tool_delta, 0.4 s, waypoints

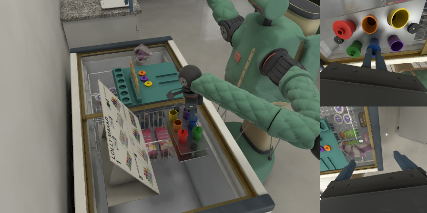R -189 633 1605, 0 100 0, -32 0 95, 110. L 140 797 818, 13 99 -2, 13 0 99, 12. Base. Camera 906, 0 67 74, 100 0 0

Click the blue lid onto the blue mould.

R501500501500500500500 L501500505499515500488 B500499500
